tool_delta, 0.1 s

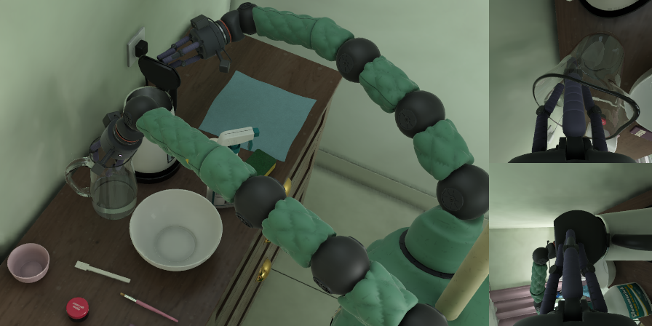R -71 1245 1280, -82 16 -55, -21 80 56, 22. L -201 1375 1067, -39 91 17, 92 38 8, 48. Camera 2338, 8 78 62, 100 -10 0

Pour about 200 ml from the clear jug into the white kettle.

R500501500500500500478 L500504506499501460505
